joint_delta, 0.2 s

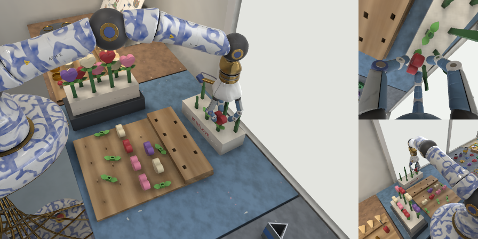R joints 11 68 -22 43 21 72 -25, 668 -208 130, 1 -1 -100, 100 -2 1, 42, tips 0 -30 147, 24 14 146, -24 14 146. Torso joints 589. Base. Camera 162 -695 792, 40 58 -71, 84 -54 4

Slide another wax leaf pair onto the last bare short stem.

R499497500506500498499502t500500500i501501500m499500500 B500500500
